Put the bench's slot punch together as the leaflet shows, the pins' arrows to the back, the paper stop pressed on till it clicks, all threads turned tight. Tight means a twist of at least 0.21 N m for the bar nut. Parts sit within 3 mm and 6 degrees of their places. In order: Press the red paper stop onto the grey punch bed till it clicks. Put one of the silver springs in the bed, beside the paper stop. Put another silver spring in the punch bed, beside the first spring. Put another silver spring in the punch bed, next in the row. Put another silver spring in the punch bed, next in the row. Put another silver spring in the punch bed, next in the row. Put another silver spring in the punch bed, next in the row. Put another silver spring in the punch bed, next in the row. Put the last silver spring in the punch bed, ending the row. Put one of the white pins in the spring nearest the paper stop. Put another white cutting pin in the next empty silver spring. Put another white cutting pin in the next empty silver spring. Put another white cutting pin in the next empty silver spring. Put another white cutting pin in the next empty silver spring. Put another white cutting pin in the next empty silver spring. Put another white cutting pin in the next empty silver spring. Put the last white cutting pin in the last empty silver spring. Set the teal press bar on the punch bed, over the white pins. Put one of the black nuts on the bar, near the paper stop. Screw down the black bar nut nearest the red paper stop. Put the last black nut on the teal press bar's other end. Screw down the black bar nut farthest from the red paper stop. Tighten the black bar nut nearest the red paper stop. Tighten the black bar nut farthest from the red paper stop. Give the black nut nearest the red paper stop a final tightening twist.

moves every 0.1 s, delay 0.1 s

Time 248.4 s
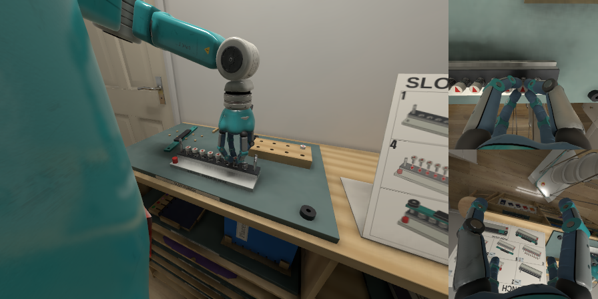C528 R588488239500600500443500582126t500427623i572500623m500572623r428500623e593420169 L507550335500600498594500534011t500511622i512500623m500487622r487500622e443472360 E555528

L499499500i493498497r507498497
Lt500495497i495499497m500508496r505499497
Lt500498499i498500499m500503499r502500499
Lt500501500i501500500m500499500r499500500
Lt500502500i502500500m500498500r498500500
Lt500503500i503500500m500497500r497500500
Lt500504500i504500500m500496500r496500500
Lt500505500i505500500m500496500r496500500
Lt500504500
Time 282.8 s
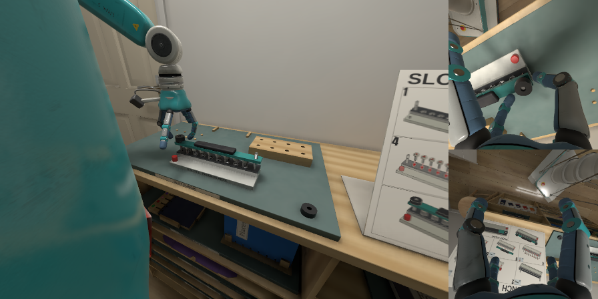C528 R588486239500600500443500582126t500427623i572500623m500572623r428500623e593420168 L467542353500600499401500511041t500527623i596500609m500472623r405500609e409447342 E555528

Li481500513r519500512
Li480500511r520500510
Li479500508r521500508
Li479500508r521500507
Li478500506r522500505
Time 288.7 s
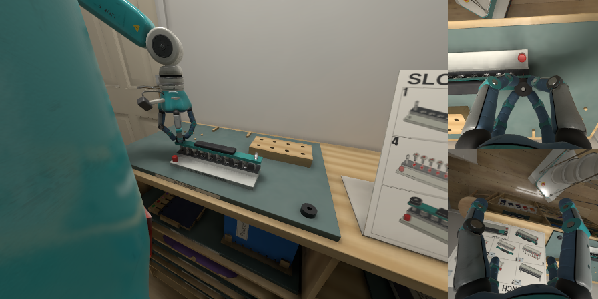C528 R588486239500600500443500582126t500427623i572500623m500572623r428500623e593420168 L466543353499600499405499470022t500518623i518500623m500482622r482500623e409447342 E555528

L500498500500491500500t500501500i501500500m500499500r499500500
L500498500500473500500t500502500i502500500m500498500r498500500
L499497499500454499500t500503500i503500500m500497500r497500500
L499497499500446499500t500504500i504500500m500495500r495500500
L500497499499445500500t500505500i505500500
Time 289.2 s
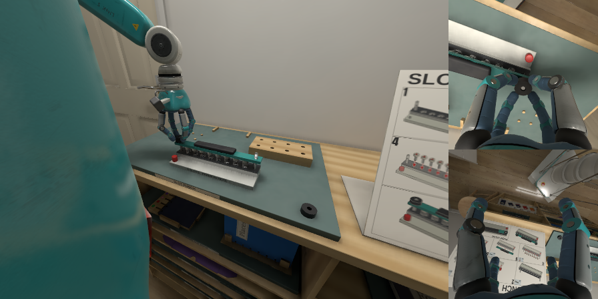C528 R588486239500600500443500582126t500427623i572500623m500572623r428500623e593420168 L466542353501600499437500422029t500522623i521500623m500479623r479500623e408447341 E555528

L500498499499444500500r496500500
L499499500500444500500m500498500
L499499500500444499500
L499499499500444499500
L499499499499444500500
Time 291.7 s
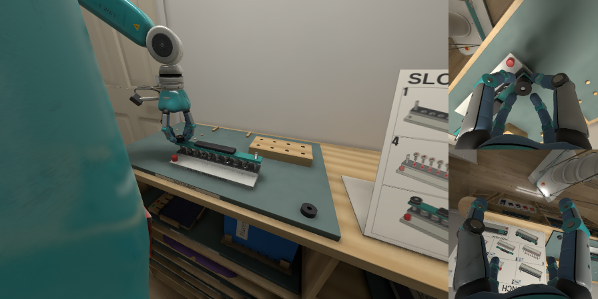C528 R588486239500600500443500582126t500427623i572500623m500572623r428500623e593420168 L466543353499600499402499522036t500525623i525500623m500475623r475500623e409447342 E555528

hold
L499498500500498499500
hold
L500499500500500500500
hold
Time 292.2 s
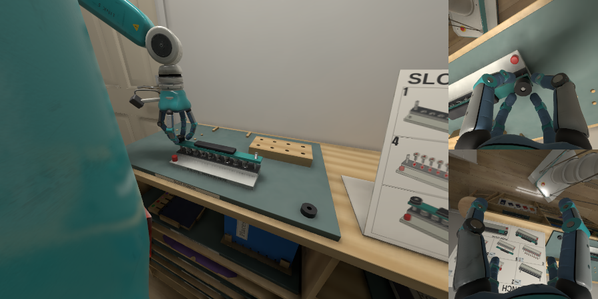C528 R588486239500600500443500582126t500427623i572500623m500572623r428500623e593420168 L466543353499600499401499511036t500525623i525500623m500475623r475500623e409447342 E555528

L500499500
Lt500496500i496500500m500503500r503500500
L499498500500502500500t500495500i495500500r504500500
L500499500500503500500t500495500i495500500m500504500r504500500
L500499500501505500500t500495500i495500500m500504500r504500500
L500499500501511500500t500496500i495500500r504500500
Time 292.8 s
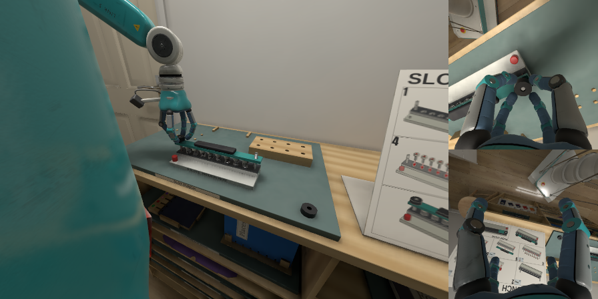C528 R588486239500600500443500582126t500427623i572500623m500572623r428500623e593420168 L466543353499600499401499514029t500521623i521500623m500478623r478500623e409447342 E555528

L499498499500528500500m500504500r504500500
L500499499500545500500t500499499i498500499m500500501r501500500
L500499500501554500500t500494497i492500496m500507497r507500497
L500499500501556500500t500489495i486500493m500512494r513500494
L500499500501555500500m500512494
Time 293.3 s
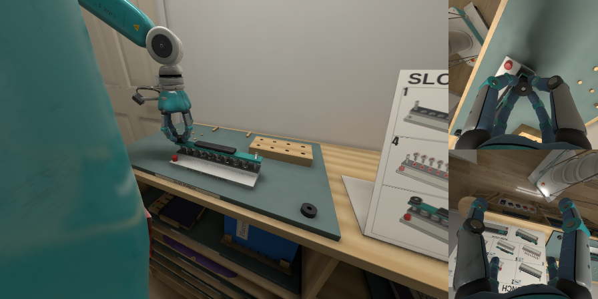C528 R588486239500600500443500582126t500427623i572500623m500572623r428500623e593420168 L466543353499600500433499574023t500518623i518500623m500482623r482500623e409447342 E555528

L500498500501556500500
L500498500500556501500t500491496
L500499500500556501500
L500498500501556500500
L500498500501556500500
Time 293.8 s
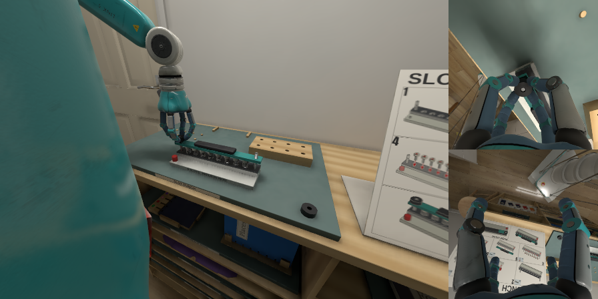C528 R588486239500600500443500582126t500427623i572500623m500572623r428500623e593420168 L466543353499600500530500596021t500517623i517500623m500482622r482500622e409447342 E555528

L500499500501556500500
L500498500500556500500
L500498500500556501500t500491495i486500493m500512494r512500493
L500499500501556501500t500491496i487500494m500511495r511500494
L500498500501556500500
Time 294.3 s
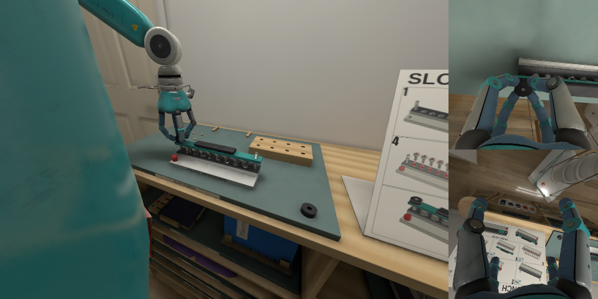C528 R588486239500600500443500582126t500427623i572500623m500572623r428500623e593420168 L467543353500600500597500523021t500517623i517500623m500482622r482500622e409447342 E555528

L499498500500556500500t500490495i486500493m500513494r513500494
L500499500500556500500t500491496i487500494m500511495r512500495
L500498500501556500500t500490495i487500493r513500494
L499498500501555500500t500489494i485500492m500513493r515500493
L499499500500556500500t500488494i483500491m500515493r517500492
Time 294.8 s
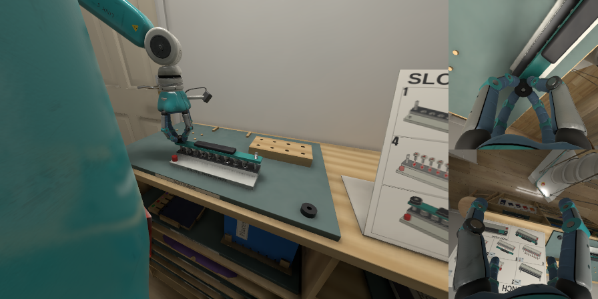C528 R588486239500600500443500582126t500427623i572500623m500572623r428500623e593420168 L467543353501600500570499429021t500517623i517500623m500482622r482500622e409446341 E555528

L500498500500556501500t500487493i482500490m500516492r517500491
L500498500501556501500
L500498500501556500500t500491496i488500494m500510496r511500495
L500498500501555500500t500490495i486500493m500512495r513500494
L500498500500555500500t500491496i488500494m500510495r511500495
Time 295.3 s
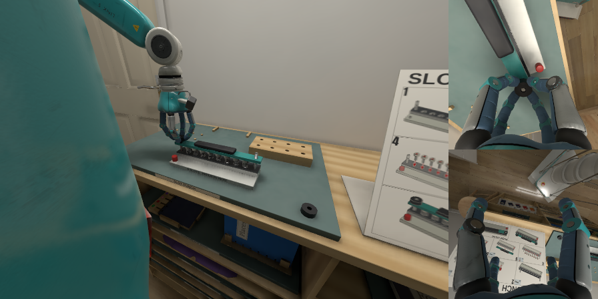C528 R588486239500600500443500582126t500427623i572500623m500572623r428500623e593420168 L467543353500600499474499403021t500517623i517500623m500482622r482500622e409446342 E555528

L500499500500556500500t500489495i486500493m500512494r513500494
L500499500501556500500t500488494i484500492m500514493r515500492e498504501
L500498500501552500500t500487493i482500490m500516492r517500491
L500498500501534500500t500489494i485500492m500513494r514500493
L500498500500513500500t500487494i483500491m500515493r516500492
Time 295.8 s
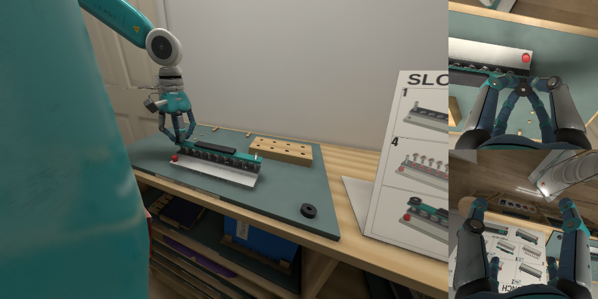C528 R588486239500600500443500582126t500427623i572500623m500572623r428500623e593420168 L467543353500600499408499460021t500517623i517500623m500483622r483500622e409448342 E555528

Lt500487493i482500490m500516492r517500491
hold
Lt500490495i486500493m500512494r513500494
L500498500500497500500t500497498i495500498m500504498r504500498
L500498500500491500500t500501500i501500500m500499500r499500500
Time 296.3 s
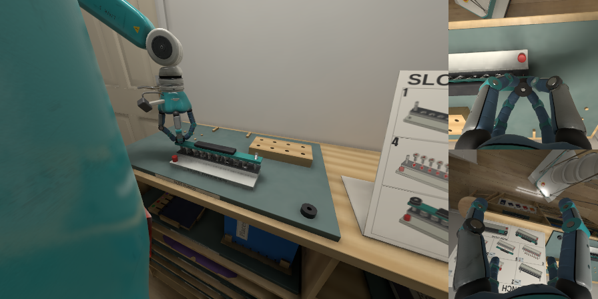C528 R588487239500600500443500582126t500427623i572500623m500572623r428500623e593420168 L466543353500600499405499470021t500517623i517500623m500482622r482500622e409448342 E555528

L500498500500473500500t500502500i502500500m500498500r498500500
L500497500500454500500t500503500i503500500m500497500r497500500
L499497500500446500500t500504500i504500500m500496500r496500500
L499497499500444499500t500505500i506500500m500495501r495500501
L500498499499444499500t500504500
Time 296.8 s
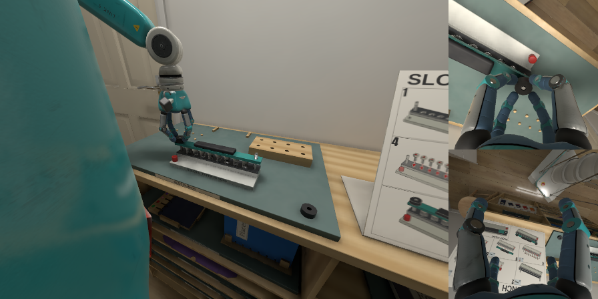C528 R588487239500600500443500582126t500427623i572500623m500572623r428500623e593420168 L467543354500600499444499417030t500522623i521500623m500479622r479500622e409447342 E555528

L499499499499444500500i503500500
L499499499499444500500m500498500
L500499500500444499500r499500500
L500499500500444499500
L499499499499444500500
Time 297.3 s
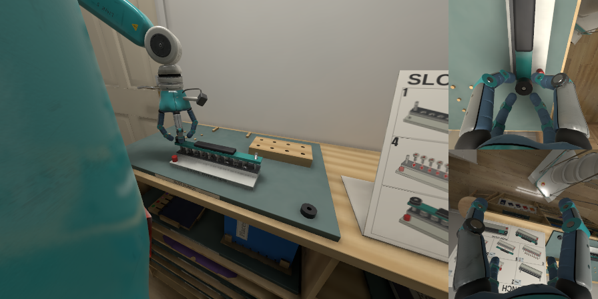C528 R588487239500600500443500582126t500427623i572500623m500572623r428500623e593420169 L467543354501600500553499415037t500525623i525500623m500475623r475500623e409447341 E555528

L499499499499444500500
L500499500500444500500
L500499500500444500500
L499499499500444499500
L499498499500444499500
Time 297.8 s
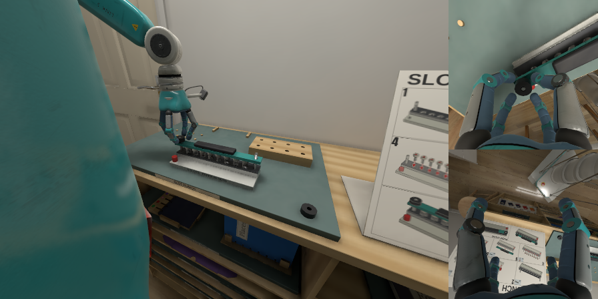C528 R588487239500600500443500582126t500427623i572500623m500572623r428500623e593420168 L466543353501600501600499503037t500525623i525500623m500475623r475500623e409446341 E555528

L500498499500444499500
L500499500499444500500
L500499500499445500500
L500499500500445500500
L499499499500443500500
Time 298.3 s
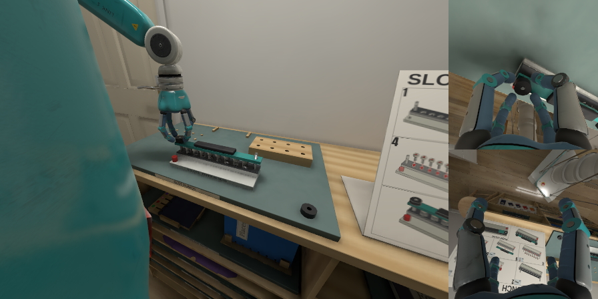C528 R588487239500600500443500582126t500427623i572500623m500572623r428500623e593420168 L467542353500600501558500582037t500525623i525500623m500475623r475500623e409446341 E555528

L499499499500444499500
L500499500500444499500
L500499500499444499500
L499499500499444500500
L499499500499443500500
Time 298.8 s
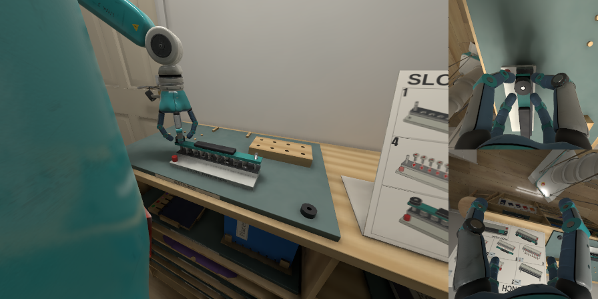C528 R588487239500600500443500582126t500427623i572500623m500572623r428500623e593420168 L466543353499600500450499587037t500525623i525500623m500475623r475500623e409447342 E555528

L500500500500443500500
L500500500500444499500
L500501499500448499500
L499500499500467500500
L499499500499488500500
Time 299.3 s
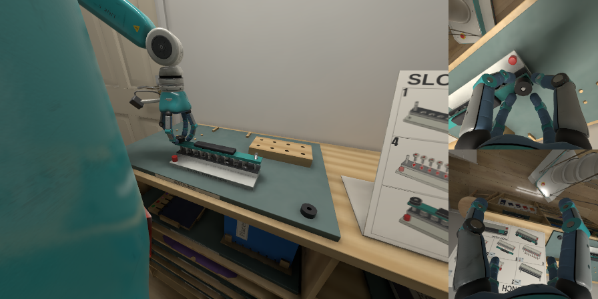C528 R588487239500600500443500582126t500427623i572500623m500572623r428500623e593420168 L467543353499600500401499514037t500525623i525500623m500475623r475500623e410447342 E555528

Le499504500
L500499500500500500500
hold
L499499499
Lt500496500i496500500m500504500r504500500
L499499500500501500500t500495500i495500500m500505500r505500500
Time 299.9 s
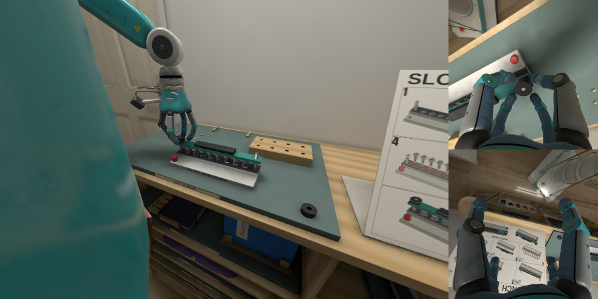C528 R588486239500600500443500582126t500427623i572500623m500572623r428500623e593420168 L467543353499600499401499512037t500525623i525500623m500475623r475500623e409448342 E555528

L499499500500503500500t500495500r505500500
L499499500500506500500t500495500i495500500m500505500r505500500
L500498500500511500500t500495500i495500500m500505500r505500500
L500498500500527500500t500497499i496500498m500504498r504500498
L500499499501545500500t500493497i489500495m500511495r511500495
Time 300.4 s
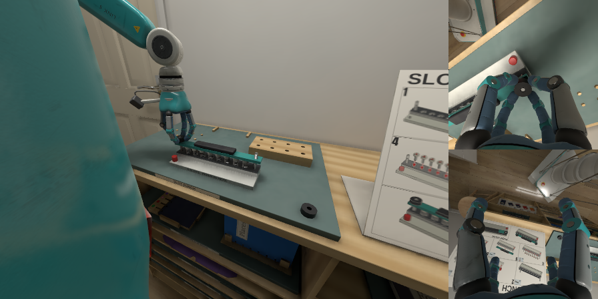C528 R588486239500600500443500582126t500427623i572500623m500572623r428500623e593420168 L466543353499600499404499526024t500518623i519500624m500481623r482500624e409448342 E555528

L500499499501554500500t500488494i482500491m500517491r517500491
L499498500501556500500t500488493i482500490m500518490r518500490
L499498500500556500500m500517491
L500498500500556501500i483500491r517500491
L499498500501556501500t500491495i486500493m500514493r514500493
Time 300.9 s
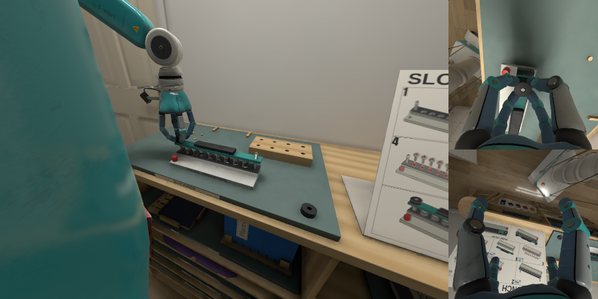C528 R588486239500600500443500582126t500427623i572500623m500572623r428500623e593420168 L466543353499600500469500595021t500517622i517500622m500483622r483500622e409447342 E555528

L499498500501556500500t500493497i489500495m500511495r511500495
L499498500501556500500
L499498500501556500500t500491496i487500494m500513494r514500494
L499498500501556500500t500491496i488500494m500512494r513500494
L499498500500556500500t500490495i486500493m500514493r515500492
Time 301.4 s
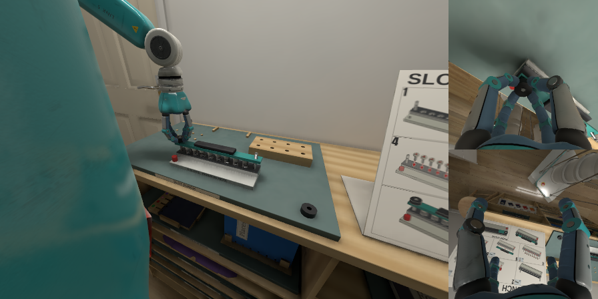C528 R588486239500600500443500582126t500427623i572500623m500572623r428500623e593420168 L466543353500600501566499575021t500517622i517500622m500483622r483500623e409447342 E555528

L499498500500556501500t500489494i484500492m500516492r517500491
L500498500501556501500t500488494i483500491m500517491
L500498500501556500500
L499498500501556500500
L499498500501556500500t500490495i486500493m500514493r514500493
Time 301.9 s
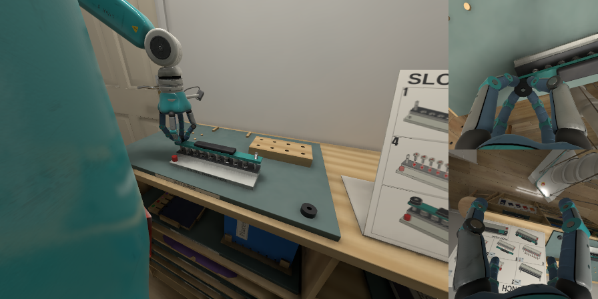C528 R588486239500600500443500582126t500427623i572500623m500572623r428500623e593420168 L466543353501600500598499482021t500517622i517500622m500483622r483500622e409447342 E555528

L500498500500556500500t500492496i488500494m500512494r513500494
L500498500500556500500t500490495i486500493m500514493r514500493
L500498500501557500500t500492496i488501494m500512494r513501494
L500498500501557500500m500511495r512501494
L500498500500556501500t500491496i487501494m500513494r514501494
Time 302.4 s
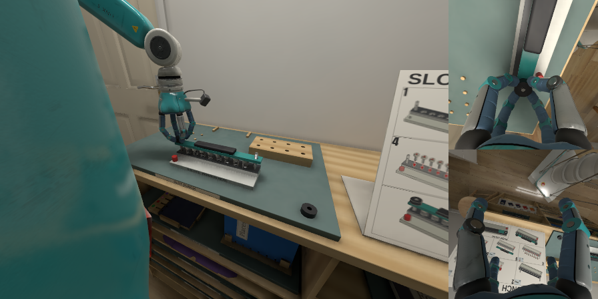C528 R588486239500600500443500582126t500427623i572500623m500572623r428500623e593420168 L466543353501600500534499406021t500517622i517500622m500483622r483500622e409446342 E555528

L500498500500555501500t500489494i485501492m500515492r515501492
L500498500501556500500t500492496i488501495m500511495r512501495
L500498500501556500500r512501494
L500498500500556500500i488501494r511501494
L500498500500557500500i488501494r512501494e498503500
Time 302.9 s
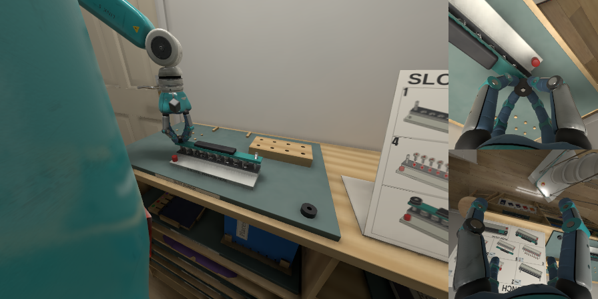C528 R588486239500600500443500582126t500427623i572500623m500572623r428500623e593420168 L466544353500600499438499422021t500517622i518500623m500483622r483500622e410447342 E555528

L500498500501553500500
L500498500501533500500i488501494r511501495
Lt500490496i486501493m500513494r513501494
Lt500490495i485501492m500514493r514501493
Lt500489495i484501492m500515493r515501493
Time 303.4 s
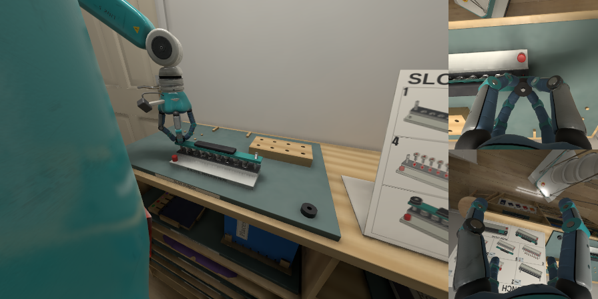C528 R588486239500600500443500582126t500427623i572500623m500572623r428500623e593420168 L466543353500600499404500472021t500517622i517500622m500483622r483500622e409447342 E555528

Lt500491496i487501494m500512494r512501494
L500498500500497500500t500497498i496500498m500504498r504500498
L500498499500491500500t500501500i501500500m500499500r499500500
L500497499500473500500t500502500i502500500m500498500r498500500
L499496500499455500500t500503500i503500500m500497500r497500500
L499497499499446500500t500504500i504500500m500496500r496500500
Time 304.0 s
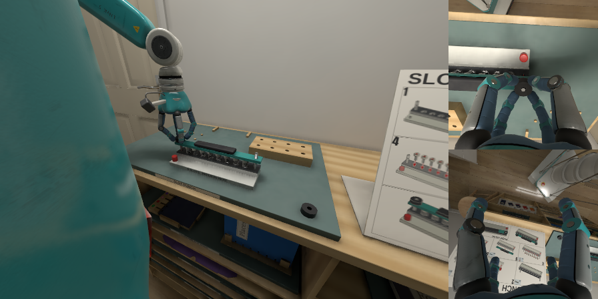C528 R588486239500600500443500582126t500427623i572500623m500572623r428500623e593420168 L467543353500600499416499446025t500520623i520500623m500481623r481500623e409447342 E555528

L499497499500444500500t500505500i505500500m500494500r495500500
L499498499500444499500m500496500
L499499500500445499500
L499499499499443499500
L500499499499443500500
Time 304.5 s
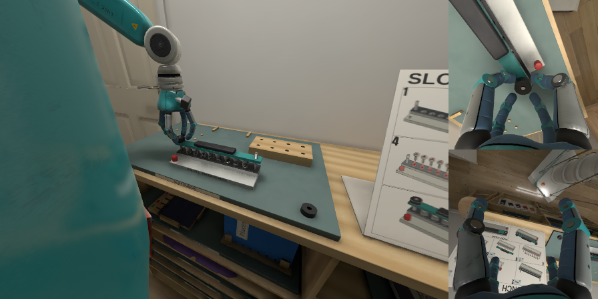C528 R588486239500600500443500582126t500427623i572500623m500572623r428500623e593420168 L466542353500600500492500400036t500525623i525500623m500476623r476500623e409446341 E555528

L500499500499444500500
L500499500500445500500
L499499500500445499500
L499499499500444499500
L500498499500444500500
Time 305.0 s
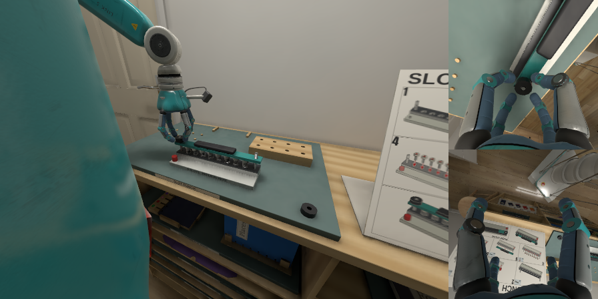C528 R588486239500600500443500582126t500427623i572500623m500572623r428500623e593420168 L466543353501600500587499451036t500525623i525500623m500475623r475500623e409446341 E555528

L500499499499443500500
L500499500499444499500
L499499500500444499500
L499499500500444500500
L500499499499444500500
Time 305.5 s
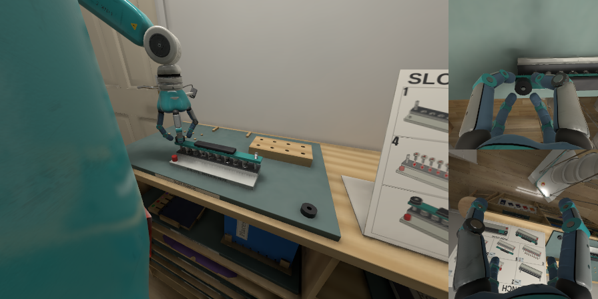C528 R588486239500600500443500582126t500427623i572500623m500572623r428500623e593420168 L466543353501600501586499551036t500525623i525500623m500475623r475500623e409446341 E555528

L500499500499444500500
L500499500500443500500e498504501
L499498499500443500500
L500498499500445499500
L499499500500444500500
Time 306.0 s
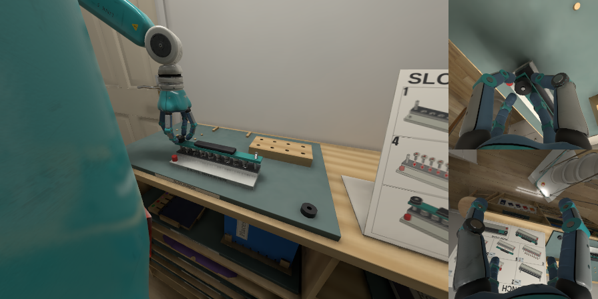C528 R588486239500600500443500582126t500427623i572500623m500572623r428500623e593420168 L466542353499600501500499600036t500525623i525500623m500475623r475500623e409447341 E555528

L500499500500444500500
L500500500499443499500
L500500500499444499500
L500500500500444500500
L499501499500447500500
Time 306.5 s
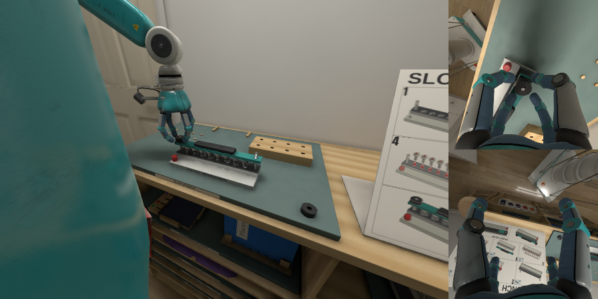C528 R588486239500600500443500582126t500427623i572500623m500572623r428500623e593420168 L466543353499600500414499551036t500525623i525500623m500475623r475500623e409447342 E555528

L499500499500467500500
hold
hold
L500499500
hold
hold
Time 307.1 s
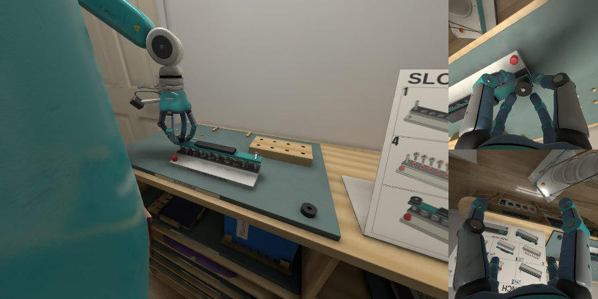C528 R588486239500600500443500582126t500427623i572500623m500572623r428500623e593420168 L466543353499600500401499513036t500525623i525500623m500475623r475500623e409447342 E555528

L499499500500501499500t500496500i496500500m500504500r504500500
L500499500500503499500
L500499500499506500500t500496500i496500500
L500499500499510500500t500496500i495500500m500504500r504500500
L499498500500527500500t500496500m500504500r504500500
L499498500501545500500t500496500i495500500r504500500
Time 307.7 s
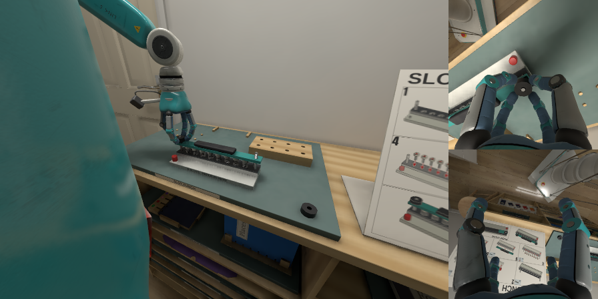C528 R588486239500600500443500582126t500427623i572500623m500572623r428500623e593420168 L467543353499600499404500527026t500520623i520500623m500480623r480500623e409447342 E555528

L499499500501554500500t500498499i496500498m500503499r503500499
L500499500500556500500t500494497i489500495m500510495r510500495
L500499500500556501500t500489494i483500491m500517491r516500491
L500499500501556500500t500488493i482500490m500518490r517500490
L499498499501556500500t500489494m500517491r516500491
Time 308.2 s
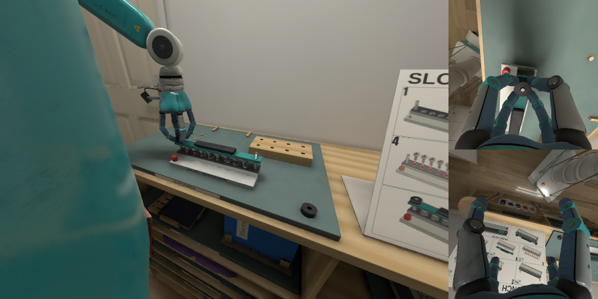C528 R588486239500600500443500582126t500427623i572500623m500572623r428500623e593420168 L466543353499600499470500595021t500517622i518500622m500482622r483500622e409447342 E555528

L499498500501556500500t500494497i488500494m500511495r510500495
L499498500501556500500
L499498500501556500500t500492497i487500494m500513494r512500495
L499498500501556501500t500491496i485500493m500515493r515500493
L499498500500556501500t500489494i483500491m500517491r517500491
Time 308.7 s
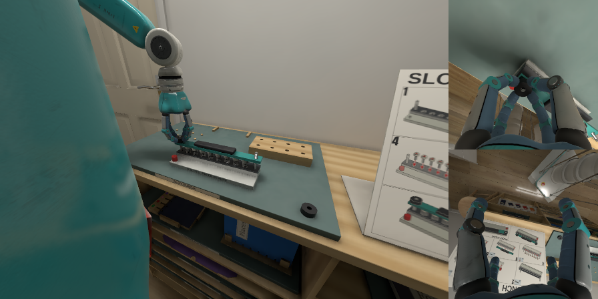C528 R588486239500600500443500582126t500427623i572500623m500572623r428500623e593420168 L466543353500600501567500574021t500517622i517500622m500482622r483500622e409447342 E555528

L499499500500555500500
L499498500501555500500
L499498500501556500500
L499498500501556500500
L499498500501556500500
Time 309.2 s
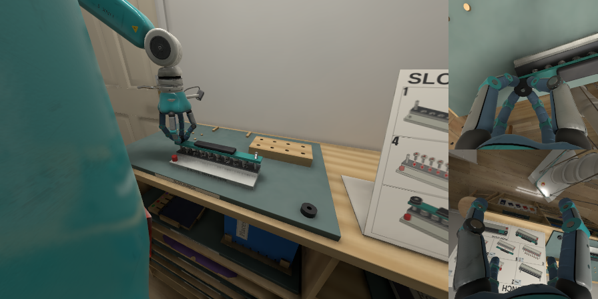C528 R588486239500600500443500582126t500427623i572500623m500572623r428500623e593420168 L466543353500600501600500491021t500517622i517500622m500483622r483500622e409446342 E555528

L499498500501556501500e498503500
L500498501500556501500
L500498501500556500500
L499498500501555500500
L500498500501555500500
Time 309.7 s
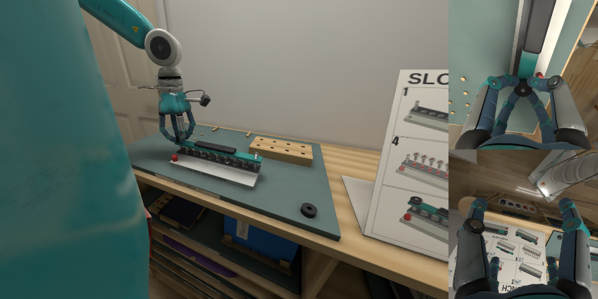C528 R588486239500600500443500582126t500427623i572500623m500572623r428500623e593420168 L466544353501600500534500406021t500517622i517500622m500483622r483500622e409447342 E555528

L500498500500556500500
L500498500500556500500t500493497i489500494m500510495r510500495
L500498500501557500500t500492496i487500493m500512494r512500494
L500498500501556500500t500493497i488500494m500511495r510500495
L500498500501556500500
